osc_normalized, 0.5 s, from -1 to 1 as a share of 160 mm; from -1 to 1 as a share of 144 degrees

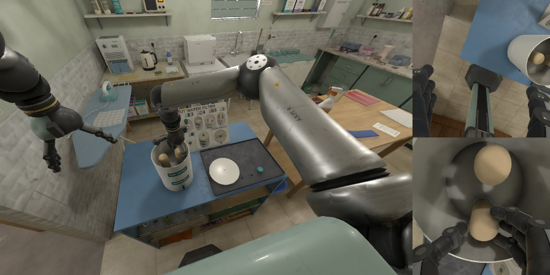R 576 -7 1086, 0 -1 -100, 92 38 0, 45, tips 0 -29 145, 23 21 144, 0 34 147, -23 24 146. L 485 261 1291, 0 1 -100, 35 -94 -1, 126, tips 0 76 145, 23 -74 147, 0 -74 147, -23 -74 147. Base. Head -16 46. Camera 134 -20 1620, 67 -19 -72, -27 -96 0

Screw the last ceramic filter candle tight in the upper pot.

[-0.005, 0.004, 0.175, 0.000, 0.000, 0.000, 0.34, 0.000, 0.000, 0.000, 0.000, 0.039, 0.012, 0.000, -0.024, -0.001, 0.000, 0.026, 0.007, 0.000, 0.000, 0.000, 0.000, 0.000, 0.000, -1.00, 0.000, 0.000, 0.000, 0.000, 0.000, 0.000, 0.000, 0.000, 0.000, 0.000, 0.000, 0.000, 0.000, 0.000, 0.000, 0.000, 0.000]
